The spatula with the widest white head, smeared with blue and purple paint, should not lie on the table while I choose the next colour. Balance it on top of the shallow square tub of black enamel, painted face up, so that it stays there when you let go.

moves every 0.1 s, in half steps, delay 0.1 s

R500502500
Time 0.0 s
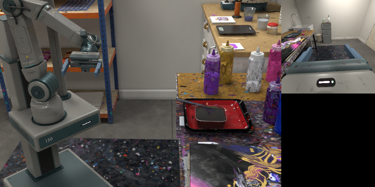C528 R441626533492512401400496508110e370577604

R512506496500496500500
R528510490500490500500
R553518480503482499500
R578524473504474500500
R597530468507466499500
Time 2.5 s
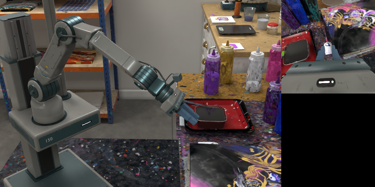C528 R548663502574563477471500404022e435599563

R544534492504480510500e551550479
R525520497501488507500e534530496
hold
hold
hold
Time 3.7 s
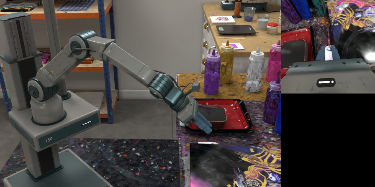C528 R558671500572568485480500402022e448612558

R556558488
R547554491
R531542493
R519532495e521532502
R510518497
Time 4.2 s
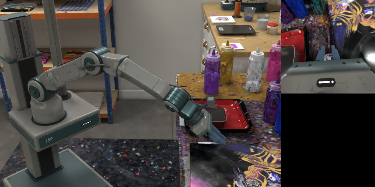C528 R569683498572568485480500402022e457627556

R504510500501500498478
R499502497
hold
hold
hold
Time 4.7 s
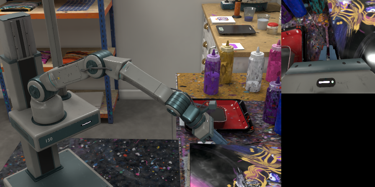C528 R570685497573567486480500402009e458628556

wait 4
R498504499
hold
hold
hold
R500486500
R500464504
R500434515
R498420532500498500500
R498430564501496503500
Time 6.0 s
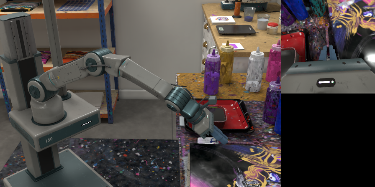C528 R570676499573567486480500402009e456623559

R497454594500494504500
R499482616500494504500
R496498619501494503500
R494508612501494503500
R497508600501494503500
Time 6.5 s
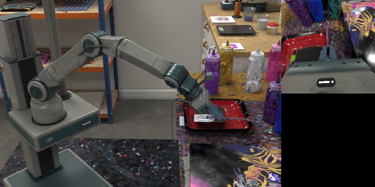C528 R569668524572569489485501401009e452608574

R498506577500494504500
R499506551
R499502525
hold
hold
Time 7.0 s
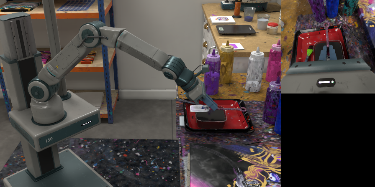C528 R569669538571570492488500401009e451605580

hold
hold
R500516500
R502528501500502500500
R502530501
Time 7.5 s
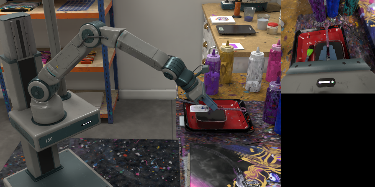C528 R569671538570570492488500401009e452606580

R502520501
R499510497
hold
R498504499500500500500
hold
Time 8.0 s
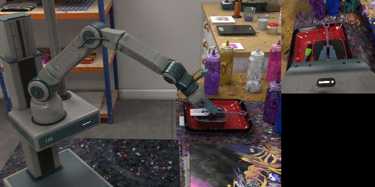C528 R569673538571570492488501401009e452606579

R500504500
hold
hold
hold
R500504500500500500521
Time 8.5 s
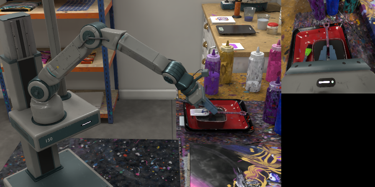C528 R569673538571570491487500401009e452606580

hold
hold
hold
hold
R496490500
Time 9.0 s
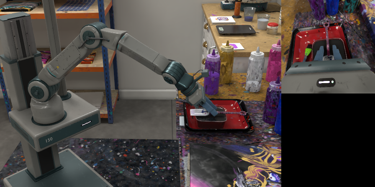C528 R569674538571570491487500401030e452606579

R488474502500500500514
R477454504
R464442503500500500521
R451428504e448452512
R441420507500500500515
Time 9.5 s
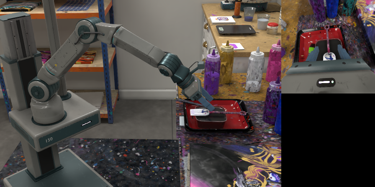C528 R563662539571570491487500401065e445599582

R443424508
R448436507
R461456506
R473468502
R488486502
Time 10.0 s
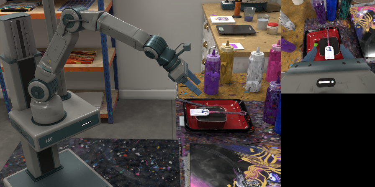C528 R551647540571570491487500401080e433590586

R496496500
hold
hold
R500502500
hold
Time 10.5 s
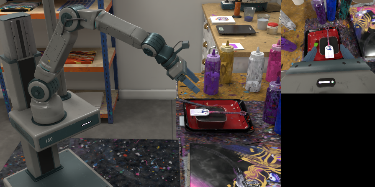C528 R551646541571570491487500401080e432590586

hold
hold
hold
hold
hold
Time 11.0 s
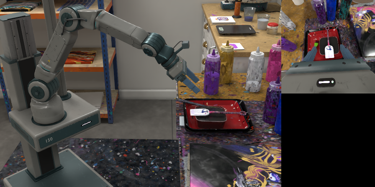C528 R551646541571570491487500401080e432590586

hold
hold
hold
hold
hold
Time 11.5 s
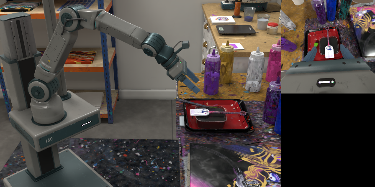C528 R551646541571570491487500401080e432590586

done
